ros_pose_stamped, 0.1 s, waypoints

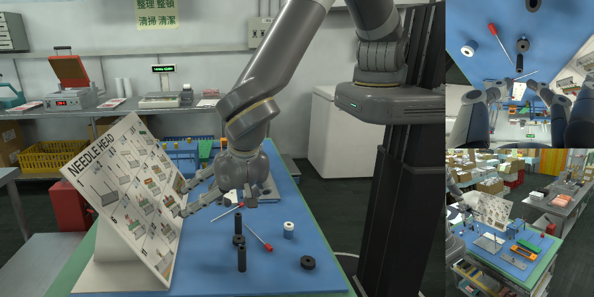R 517 322 109, 5 -47 -88, 99 10 0, 26, tips 0 -26 176, 30 125 157, 0 24 178, -30 125 157. Base. Camera 541 902 458, 1 -94 -35, -100 0 -3
pose: {position: {x: 0.5168, y: 0.3219, z: 0.1093}, orientation: {x: 0.651, y: 0.720, z: -0.163, w: 0.180}}
gripper: {position: 0.0265}
thumb: {thumb_x: 0.0000, thumb_y: -0.0260, thumb_z: 0.1759}
index: {index_x: 0.0303, index_y: 0.1251, index_z: 0.1566}
middle: {middle_x: 0.0000, middle_y: 0.0238, middle_z: 0.1777}
ring: {ring_x: -0.0303, ring_y: 0.1245, ring_z: 0.1567}
base: {forward: 0.0000, left: 0.0000, turn_left: 0.000}

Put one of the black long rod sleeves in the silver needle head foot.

pose: {position: {x: 0.5168, y: 0.3219, z: 0.0893}, orientation: {x: 0.649, y: 0.722, z: -0.163, w: 0.179}}
gripper: {position: 0.0267}
thumb: {thumb_x: 0.0000, thumb_y: -0.0259, thumb_z: 0.1756}
index: {index_x: 0.0303, index_y: 0.1251, index_z: 0.1568}
middle: {middle_x: 0.0000, middle_y: 0.0242, middle_z: 0.1776}
ring: {ring_x: -0.0303, ring_y: 0.1247, ring_z: 0.1565}
base: {forward: 0.0002, left: 0.0000, turn_left: -0.001}
